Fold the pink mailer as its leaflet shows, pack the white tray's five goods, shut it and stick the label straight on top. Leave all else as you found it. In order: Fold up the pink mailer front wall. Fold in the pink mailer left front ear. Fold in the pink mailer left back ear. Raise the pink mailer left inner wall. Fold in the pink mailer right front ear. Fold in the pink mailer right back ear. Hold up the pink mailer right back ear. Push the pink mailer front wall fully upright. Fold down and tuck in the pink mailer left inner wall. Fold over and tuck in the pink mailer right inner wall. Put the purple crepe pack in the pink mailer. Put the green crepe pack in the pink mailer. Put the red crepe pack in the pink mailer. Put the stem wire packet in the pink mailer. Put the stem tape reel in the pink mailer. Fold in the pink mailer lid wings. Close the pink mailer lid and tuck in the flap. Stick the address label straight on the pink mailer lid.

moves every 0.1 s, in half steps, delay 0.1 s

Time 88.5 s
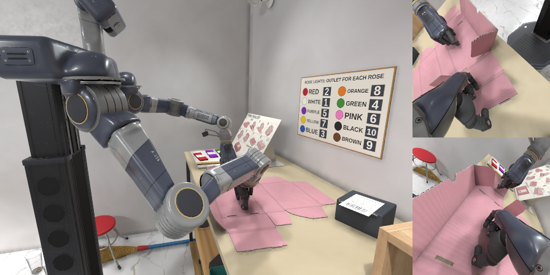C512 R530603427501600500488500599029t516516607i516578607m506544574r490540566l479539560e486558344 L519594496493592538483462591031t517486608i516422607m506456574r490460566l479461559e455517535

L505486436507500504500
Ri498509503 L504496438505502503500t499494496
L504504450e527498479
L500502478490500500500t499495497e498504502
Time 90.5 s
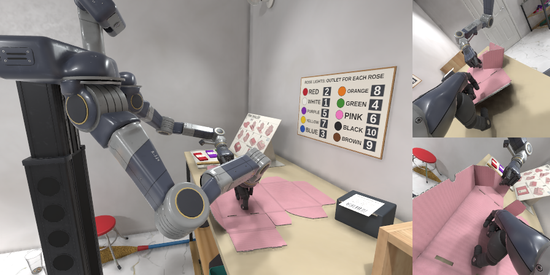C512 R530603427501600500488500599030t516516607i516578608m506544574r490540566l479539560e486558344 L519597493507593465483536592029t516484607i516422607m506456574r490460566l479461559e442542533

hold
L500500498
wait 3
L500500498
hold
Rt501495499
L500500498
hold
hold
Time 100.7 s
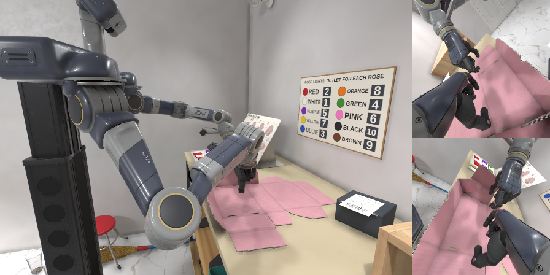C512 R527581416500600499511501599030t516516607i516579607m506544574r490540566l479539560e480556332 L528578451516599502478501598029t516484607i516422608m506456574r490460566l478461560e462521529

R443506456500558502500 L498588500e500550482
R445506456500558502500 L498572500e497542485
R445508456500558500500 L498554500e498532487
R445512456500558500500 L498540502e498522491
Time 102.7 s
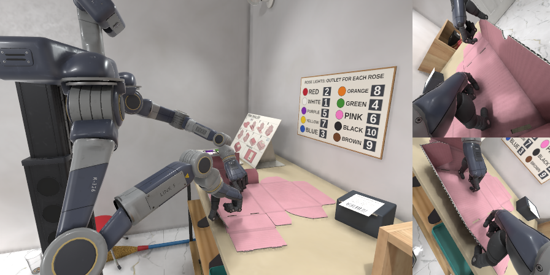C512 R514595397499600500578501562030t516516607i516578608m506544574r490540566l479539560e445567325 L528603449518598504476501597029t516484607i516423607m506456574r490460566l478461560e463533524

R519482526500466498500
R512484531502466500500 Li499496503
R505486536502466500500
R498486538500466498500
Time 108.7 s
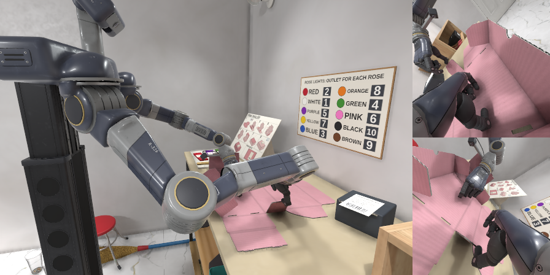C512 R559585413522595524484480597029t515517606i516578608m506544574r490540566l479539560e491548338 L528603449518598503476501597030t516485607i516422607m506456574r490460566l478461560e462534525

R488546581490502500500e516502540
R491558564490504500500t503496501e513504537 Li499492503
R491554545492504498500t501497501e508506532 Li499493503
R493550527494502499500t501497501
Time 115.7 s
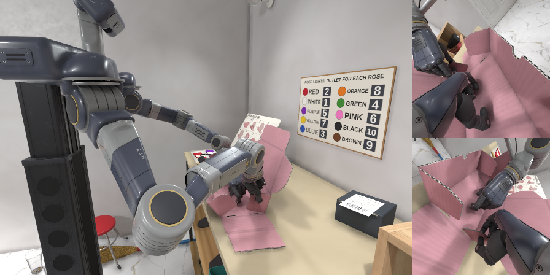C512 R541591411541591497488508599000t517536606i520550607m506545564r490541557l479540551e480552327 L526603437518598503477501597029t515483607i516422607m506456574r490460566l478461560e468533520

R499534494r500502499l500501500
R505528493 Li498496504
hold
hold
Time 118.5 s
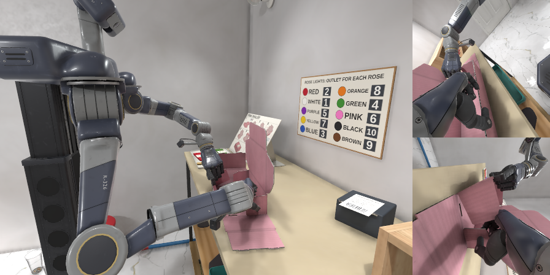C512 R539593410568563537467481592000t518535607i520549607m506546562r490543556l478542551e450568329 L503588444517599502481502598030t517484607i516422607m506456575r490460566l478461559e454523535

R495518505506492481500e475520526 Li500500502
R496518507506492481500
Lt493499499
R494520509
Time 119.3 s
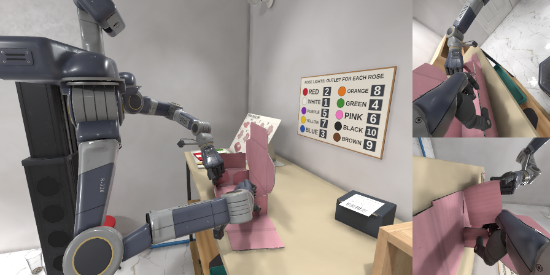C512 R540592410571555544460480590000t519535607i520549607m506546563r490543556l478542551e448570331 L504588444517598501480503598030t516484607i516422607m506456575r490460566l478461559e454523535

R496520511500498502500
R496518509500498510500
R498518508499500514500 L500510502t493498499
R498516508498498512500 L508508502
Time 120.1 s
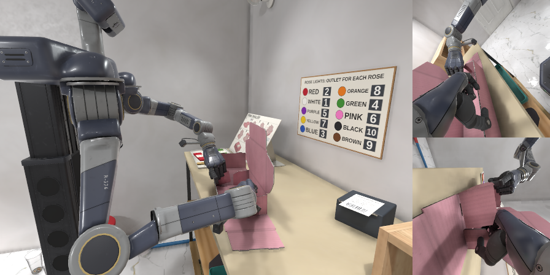C512 R539593410564564543463477590000t517535607i520549607m506546562r490543556l478542551e452568329 L507587445517599501480503598030t516484607i516422607m506456575r490460566l478461559e455523534

L512512502
hold
hold
R498516508504496493500
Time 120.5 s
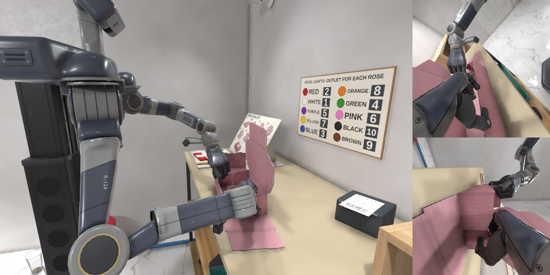C512 R539593410565563543463477590000t517535607i520549607m506546562r490543556l478542551e452568329 L510587445517599501479503598030t516484607i516422608m506456575r490460566l478461559e456522533

R498516508507492485500 Lt491498499
R498516508507490483500
R498516508505492483500e486514520 Lt491498498
R498516508502494488500e491508513
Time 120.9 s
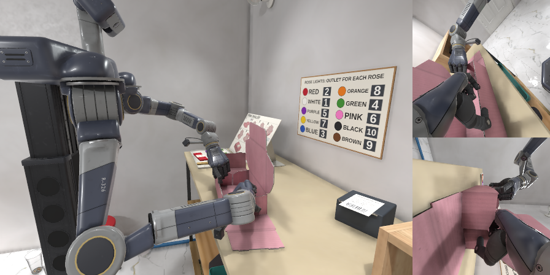C512 R539592410568557546460477589000t518534607i520550607m506547562r490543556l478542551e449571332 L510587445517599501479503598030t516484607i516422608m506456575r490460566l478461559e456522533

Re498504508
hold
hold
R498516510501496494500
R498516510502496490500 Lt491498498
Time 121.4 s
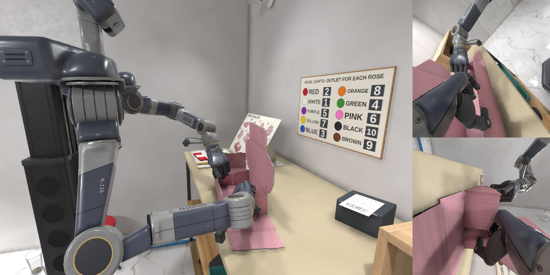C512 R539592410571552548457478587000t519534607i520550607m506546562r490543556l478542551e448571333 L510587445517599501479503598030t516484607i516422608m506456575r490460566l478461559e456522533

R498518510502496492500
hold
hold
L500496502i501500501
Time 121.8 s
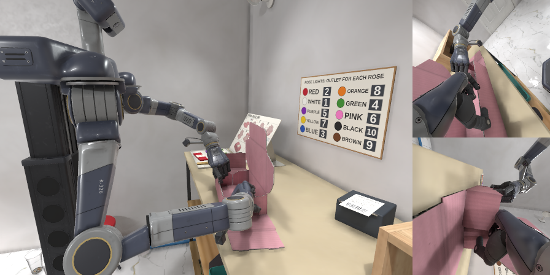C512 R539592410572550548456478587000t519534607i520550607m506546563r490543556l478542551e447572334 L510587445517599501479503598029t516484607i516422608m506456575r490460566l478461559e456522533

L498478502506510499500
L494454501504512499500
L491434504504512499500t498500500
L484428507502512500500t505502501i499500499e496458509
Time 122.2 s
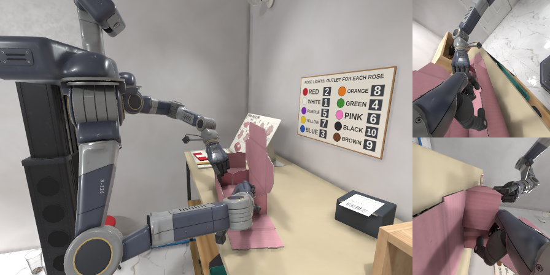C512 R539592411572550549456478587000t519535607i520550607m506546562r490543556l478542551e447572334 L509582445517598501483502598027t508482606i517422609m506456575r490460566l478461559e456520534

R498516502 L483432505500510500500t507502501
L487448505500508500500t506501501
L489464504
L494482501
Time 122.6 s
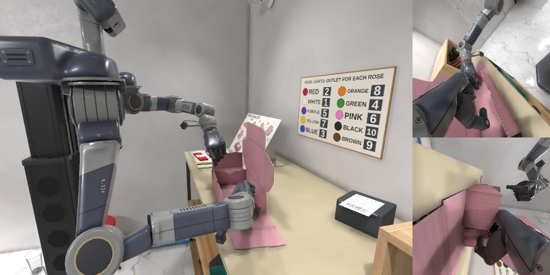C512 R539592411571550549455478587000t518535607i520550607m506546562r490543556l478542551e447572334 L506568447518598501490501599029t514484607i516422608m506456575r490460566l478461559e454513536

hold
hold
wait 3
L500500502
hold
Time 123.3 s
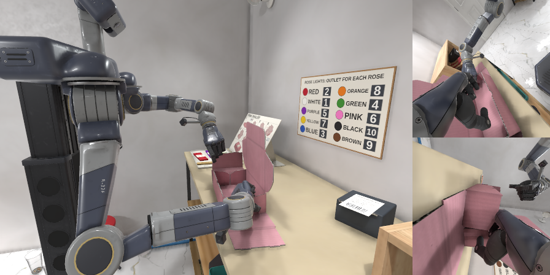C512 R539592411571550549455478587000t518535607i520550607m506546562r490543556l478542551e447572334 L505566447518598501490501600029t516484607i516422608m506456575r490460566l478461559e454512537

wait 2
Lt501501501i500499502
Lt502505508i500493510m499500511r500501505l501501501
Lt502514515i502483516m498491532r499499525l502503513
Lt498522514i504479513m498462546r496473550l499491538
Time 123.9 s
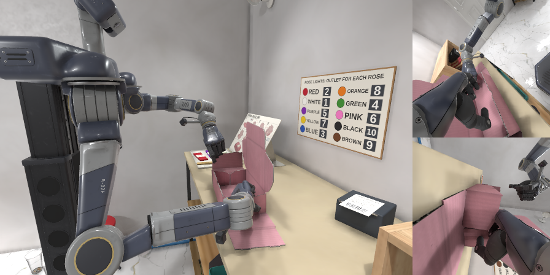C512 R539592411571550549455478587000t518535607i520550607m506546562r490543556l478542551e447572334 L505566447518598501490501600032t517485610i516419612m506457578r490460568l479461560e454512537

Lt499522507i505485506m498441536r497442548l493459546
Lt499513501m500449516r499442526l492435526
Lt499506499i502496499m500476501r501461504l492448504
Lm500491499r501483498l500477495
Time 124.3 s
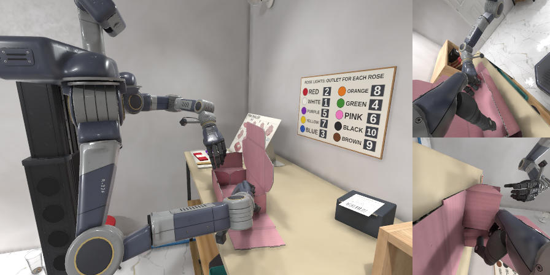C512 R539592411571550549455478587000t518535607i520550607m506546562r490543556l478542551e447572334 L505566447518598501490501600095t516510623i520397625m504402626r487410624l473423610e454512537

Ll501494497
Ll501496498
Ll500496498
hold
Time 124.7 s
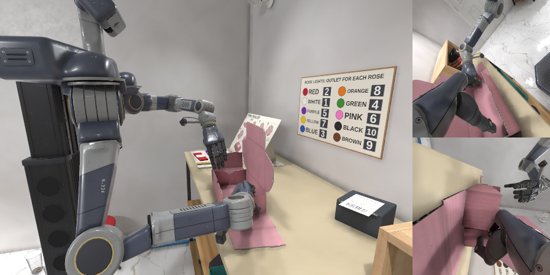C512 R539592411571550549455478587000t518535607i520550607m506546562r490543556l478542551e447572334 L505566447518598501490501600096t515512623i521397625m504394625r488394622l472398603e454512537

Lt500498501i500499500m500501500
L502498513496502499500t500485501i500508500m500510500r500509500l500506503
L503496535491504496500t500483501i500511500m500512500r500511500l500509505
L507492565483504495500i500511500m500512500r500511500e431542527
L512486592477504491500t500489500i500511500m500512500r500511500l500506503e411554527
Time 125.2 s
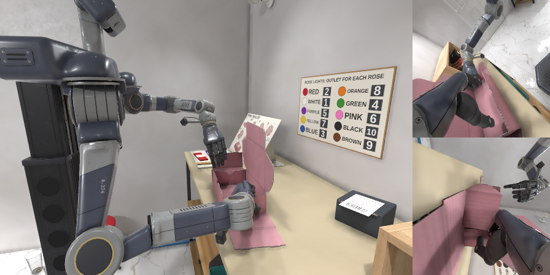C512 R539592411571550549455478587000t518535607i520550607m506546562r490543556l478542551e447572334 L506566450519598497492504600080t515499625i521405626m504402625r488402622l472401605e450515539

L517484611471506490500t500486500i500512500m500512500r500511500l501509503e407566518
L519484620467508489500t500487500i500511500m500512500r500511500l501510502e420568504
L523490621467508489500t500496500i500510500m500512500r500511500l500511501e446560493
L528500618467508489500t500498500i500505500m500505500r500510500l500511500e476548487
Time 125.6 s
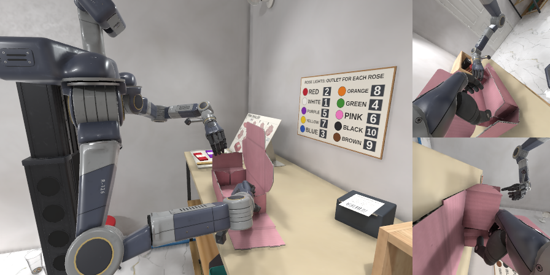C512 R539592411571550549455478587000t518535607i520550607m506546562r490543556l478542551e447572334 L509562472525594476497525597050t515484624i521419626m504417625r488415622l473412609e430528542

L532522604469508490500t500498500i500504500m500505500r500505500l500504500e507540483
L536546585475508491500r500503500l500504500
L531566557483508495500t501496500i500504500
L519574528493504496500t501484497i500509498m500505499
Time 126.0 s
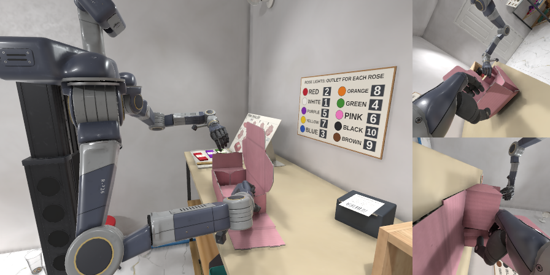C512 R539592411571550549455478587000t518535607i520550607m506546562r490543556l478542551e447572334 L516566494531583454505547588041t515481624i521426626m504425625r488424622l473421609e430538539

L509568508498502500500t500499500i500499500m501500500e518520483
L502554500t500504500m500499500e512510490
L502536490496502499500
L503518474484504499500
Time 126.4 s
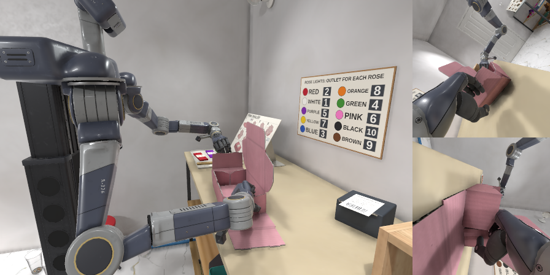C512 R539592411571550549455478587000t518535607i520550607m506546562r490543556l478542551e447572334 L518580498531580450508551586034t515477624i521427625m504427625r488425622l472423609e435543535

R498514502 L505508462476508499500
R498510502 L507506454472510498500
R497504504 L510506449468510496500
R497500504 L511508445468510496500
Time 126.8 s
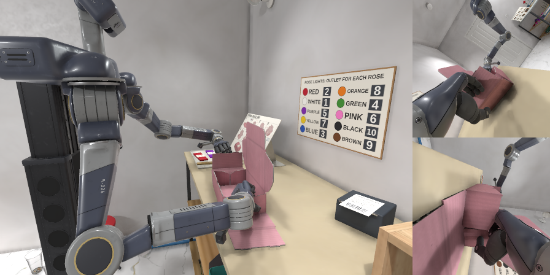C512 R539592411571550549455478587000t518535607i520550607m506546562r490543556l478542551e447572334 L519582492530573438512562578039t515480624i521426626m504426625r488425622l472423609e439548530

R498498502 L505506442476508495500e528518471
R496498499501500494500 L498502440489504494500
L493498444504500489500
L496490448518494483500
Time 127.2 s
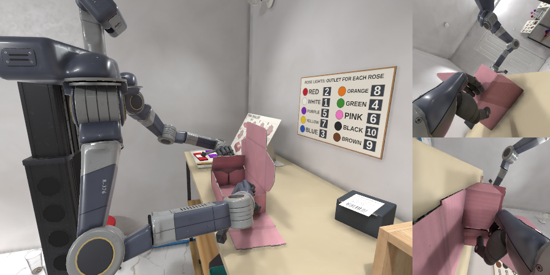C512 R539592411572549549455479587000t519536607i520550608m506546562r490543556l478542551e446572334 L521583478528557423520575563039t515480624i521426626m504426625r488425622l472423609e444553524

L501490455524490480500
L504498462527488479500e467504510
L506504471527486479500
L504504478526486481500
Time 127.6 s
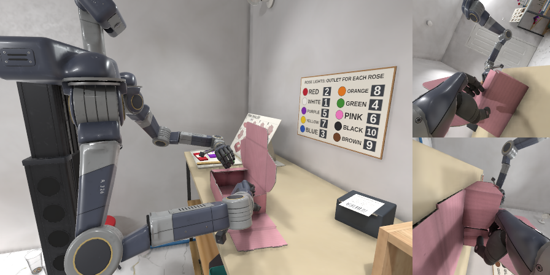C512 R539591411573548549455479587000t519535607i520550608m506546563r490543556l478542551e446572334 L522582469540564434525561575039t515480624i521425625m504426625r488425622l472423609e436555525

L503506486524484480500
L502508490524484480500
L505510493524482480500
L513510498524482482500i501502499e478500506
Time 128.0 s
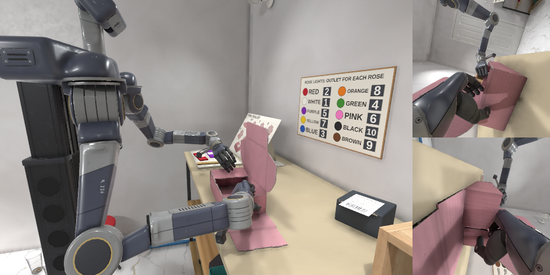C512 R539591411573548549455479587000t519535607i520550608m506546563r490543556l478542551e446572334 L524583466556567452523542587040t515480624i521424626m504426625r488425622l472423609e429557526

L515512505522482482500e481500504
L516520511520482480500e478508496
L513522515518482479500i500503500
L511520516517484485500
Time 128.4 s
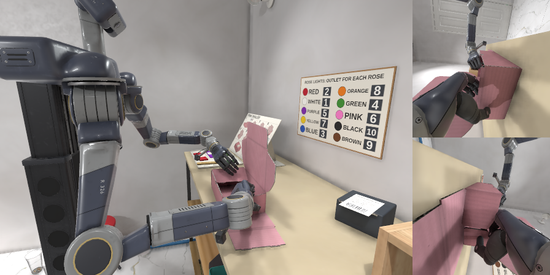C512 R539591411572548549455479587000t519536607i520550608m506546562r490543556l478542551e446572334 L527586468571565472516524596040t515480624i521424625m504426625r488425622l472423609e424558526

L506512511512490492500
L501506506505496497500
Li500504500
hold
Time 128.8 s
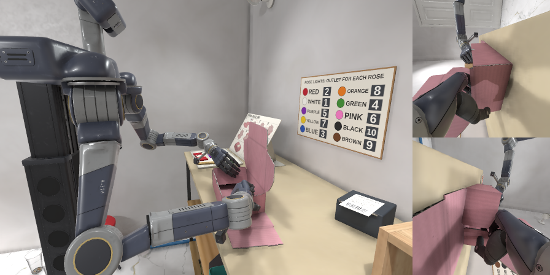C512 R539591411572548549455479587000t519536607i520550608m506546562r490543556l478542551e446572334 L529588470577561483509515598040t515480624i521425625m504426625r488425622l472423609e421560525

Li500502500r499501500
L500502500499500504500t500499500i500501500r499505500l500505500
L499504496500502508500t501488498i500507499m500503499
L497506493501500516500t502473493i500515497m500507498
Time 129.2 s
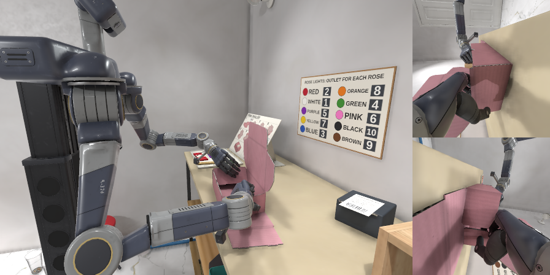C512 R539591411572548549455479587000t519536607i520550608m506546562r490543556l478542551e446572334 L529589470577562483509515598040t515480624i521424625m504426625r487427622l472425609e421559525

L495504493505494525500t504462485i499522494m500511497
L495502495508492530500t503470486i499519494e540450536
L492500490508492532500t503479491i500518495m500507499r500504500l500504500
L492502490508492532500t503488496i500513497m500503500r500506500l500505500
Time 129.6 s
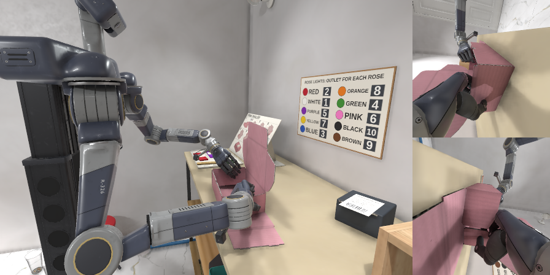C512 R539591411572548549455479587000t519536607i520550608m506546562r490543556l478542551e446572334 L528590470566574488503513599013t515462620i520432624m504435623r487430622l472428609e427552530

L490506488508494532500t503496500i500508499m500501501
L486512489510494533500t503502502i500503500m500497502
L484518489511494535500t503505502i501500501m500497502e554454507
L487518493512494533500t503504501i501499500m500497501
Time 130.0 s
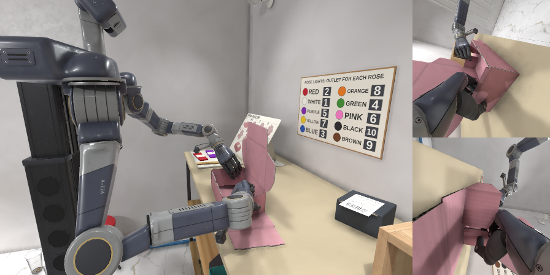C512 R539591411572548549455479587000t519536607i520550608m506546562r490543556l478542551e446572334 L527591469548588496495507600017t514466622i520433625m504435624r487436622l472433609e437543534

L489516496512494531500t501503500i500499500
L489514496513494529500t500503500
L490512498509496524500t499503500i500501500
L492510500507498516500
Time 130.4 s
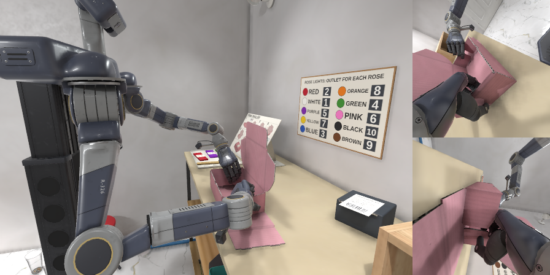C512 R539591411572548549454479587000t518536607i520550608m506545562r490543556l478542551e446572334 L524594468527596506490497599026t516472623i520430625m504432625r487436622l472433609e447535534

Lt499502501
Lt499503501i501501500m501498500r501493499l500494500
Lr501492499
Ll500496500
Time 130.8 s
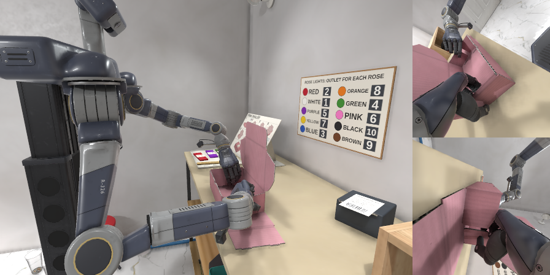C512 R539591411572548550454479587000t518536607i520550608m506545562r490543556l478542551e446572334 L523595468521597509489493599029t515475624i521429625m504431625r487434622l472432609e450533533

Lt500501500m500499501r500499500
R498498500500500500500 L498500500500500500500i500502500
Li500503500m499500500
Lm500501500
